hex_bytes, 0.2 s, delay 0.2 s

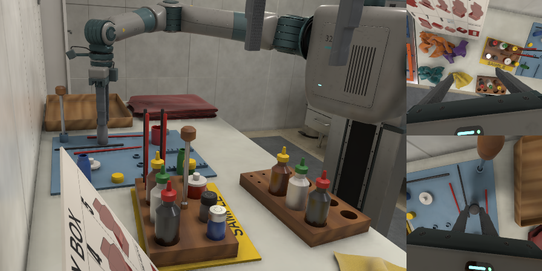R -287 340 1045, 0 100 0, -5 0 100, 32. L 120 40 477, 0 100 0, -63 0 78, 128. Base. Camera 429, 2 34 94, 100 -7 0

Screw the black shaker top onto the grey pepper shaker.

8077F47FC7FB7FCD13FD4800800800800800800000800800800
